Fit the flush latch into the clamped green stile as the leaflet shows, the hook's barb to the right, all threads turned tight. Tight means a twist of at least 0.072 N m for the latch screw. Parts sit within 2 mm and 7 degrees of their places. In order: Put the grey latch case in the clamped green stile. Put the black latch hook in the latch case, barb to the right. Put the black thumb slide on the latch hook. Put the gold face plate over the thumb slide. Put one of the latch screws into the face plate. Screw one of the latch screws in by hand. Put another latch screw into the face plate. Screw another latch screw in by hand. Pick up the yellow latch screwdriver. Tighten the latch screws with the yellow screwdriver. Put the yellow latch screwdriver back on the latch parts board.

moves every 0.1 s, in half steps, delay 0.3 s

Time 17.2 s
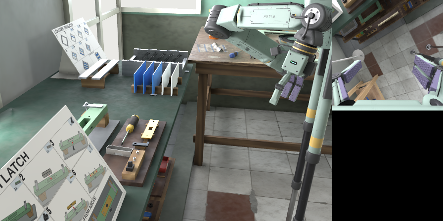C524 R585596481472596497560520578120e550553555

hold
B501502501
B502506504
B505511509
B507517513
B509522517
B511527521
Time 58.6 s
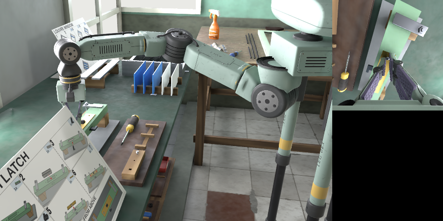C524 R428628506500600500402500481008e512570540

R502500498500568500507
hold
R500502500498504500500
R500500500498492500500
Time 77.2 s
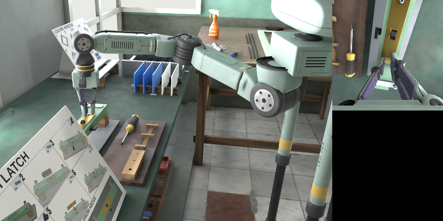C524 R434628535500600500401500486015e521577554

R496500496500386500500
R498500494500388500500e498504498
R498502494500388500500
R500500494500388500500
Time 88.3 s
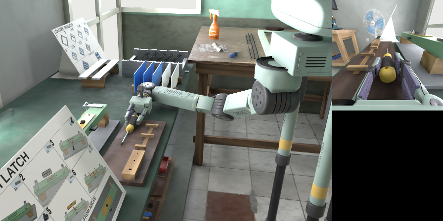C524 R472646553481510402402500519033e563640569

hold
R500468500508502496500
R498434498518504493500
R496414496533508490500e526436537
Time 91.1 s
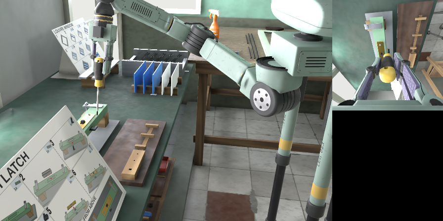C524 R446589538492597478599505485032e532570562

R466498490524386507500e458486448
R467500488520388503500e461486446
R470500491518394499500e464488448
R480500493512432499500e476492465
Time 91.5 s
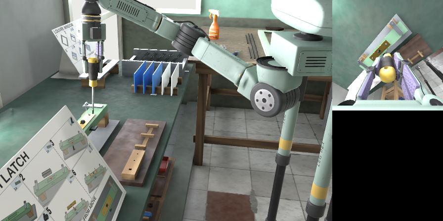C524 R440588536496599489583509555032e522567552

R494500498504476500500
hold
hold
R498508500
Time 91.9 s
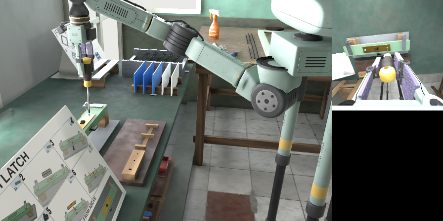C524 R434588534500600500528500596032e515565541

R498516500500508500500
R500512500500548500500
R502504500500592500500e504500504
R502504502500612500500
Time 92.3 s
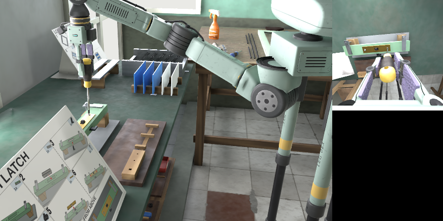C524 R433589534500600500527500596032e515565542

R502504502500620500500e504498504
R502504500500616498500
R502504500500620498500e504496502
R502504498500620500500
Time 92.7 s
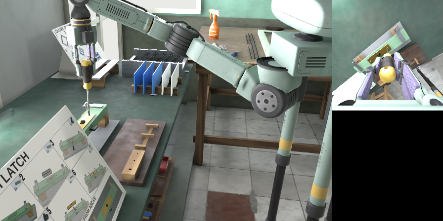C524 R434590534499600500574500568032e516566543

R502504498500618500500
R500504498500620500500e502498500
R500504498500618500500
R500504498500616500500e504496502
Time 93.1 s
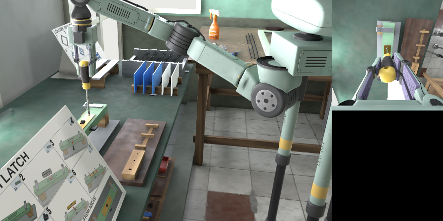C524 R435590534499600500597501477032e517565544

R500504498500618500500
R500506498498620500500e500496502
R498506498500618500500
R498506498500616500500e500494498
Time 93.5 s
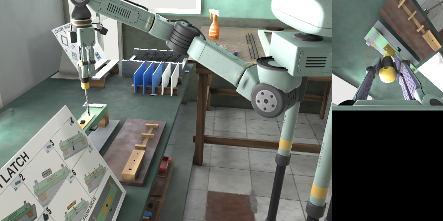C524 R435590533500600500555500416032e517565544

R496506498500616498500
R496506500500618500500
R496506500500618500500e504494500
R498506502500616500500
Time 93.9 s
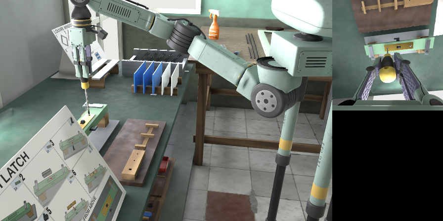C524 R435590533500600500461500408032e518563544

R496506502500620500500
R496506502500618500500e500496498
R496506502500618498500
R498506502500616500500e504494500
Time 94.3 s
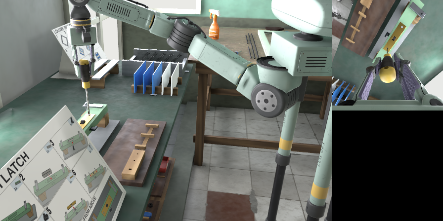C524 R434590533499600500404499471032e518562543

R498506502500616500500
R498506504500620500500
R498504502500608498500e502492496
R498498502500558500500
